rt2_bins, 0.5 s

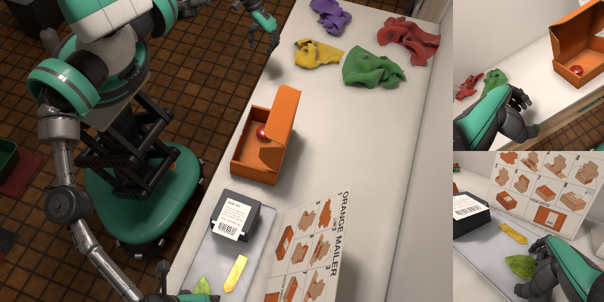R 601 -425 819, -15 40 -91, 94 34 0, 49, tips 15 3 124, 15 91 126, 6 43 75, -10 41 66, -22 39 60. L 376 379 953, -6 -22 -97, -100 -6 7, 41, tips 15 -19 124, 21 -75 125, 4 -75 126, -13 -76 122, -28 -78 109. Base. Camera 815 -678 2073, -25 47 -84, 88 48 0

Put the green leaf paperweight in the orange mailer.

0 128 128 128 128 128 128 149 128 134 128 128 124 128 128 128 128 128 128 128 128 128 128 128 128 128 128 128 128 145 128 128 128 128 128 128 128 128 128 128 128 128 128 128 128 128 128 128
